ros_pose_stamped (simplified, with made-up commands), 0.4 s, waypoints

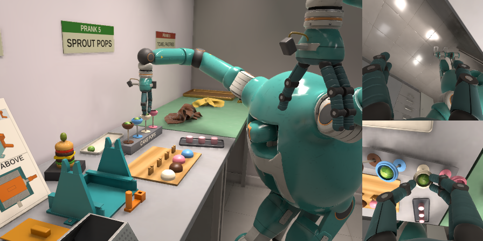R 452 -436 987, 1 0 -100, -42 -91 0, 26, tips 0 -22 145, 12 21 147, -12 21 146. L 345 398 1166, 0 0 -100, 0 -100 0, 126, tips 0 75 145, 12 -74 147, -12 -74 147. Base. Camera 758 812 1283, -35 -90 -26, -94 35 3
right_pose: {position: {x: 0.4517, y: -0.4359, z: 0.9866}, orientation: {x: -0.977, y: 0.214, z: -0.004, w: 0.000}}
right_gripper: {position: 0.0258}
right_thumb: {thumb_x: 0.0000, thumb_y: -0.0219, thumb_z: 0.1455}
right_index: {index_x: 0.0115, index_y: 0.0208, index_z: 0.1467}
right_middle: {middle_x: -0.0115, middle_y: 0.0213, middle_z: 0.1464}
left_pose: {position: {x: 0.3450, y: 0.3980, z: 1.1658}, orientation: {x: 1.000, y: 0.000, z: 0.000, w: 0.000}}
left_gripper: {position: 0.1261}
left_thumb: {thumb_x: 0.0000, thumb_y: 0.0751, thumb_z: 0.1454}
left_index: {index_x: 0.0115, index_y: -0.0741, index_z: 0.1465}
left_middle: {middle_x: -0.0115, middle_y: -0.0741, middle_z: 0.1465}
base: {forward: 0.0000, left: 0.0000, turn_left: 0.000}

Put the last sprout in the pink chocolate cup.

right_pose: {position: {x: 0.4583, y: -0.4332, z: 0.9976}, orientation: {x: -0.973, y: 0.231, z: -0.004, w: 0.000}}
right_gripper: {position: 0.0298}
right_thumb: {thumb_x: 0.0000, thumb_y: -0.0249, thumb_z: 0.1455}
right_index: {index_x: 0.0115, index_y: 0.0238, index_z: 0.1467}
right_middle: {middle_x: -0.0115, middle_y: 0.0233, middle_z: 0.1464}
base: {forward: -0.0001, left: -0.0001, turn_left: 0.000}
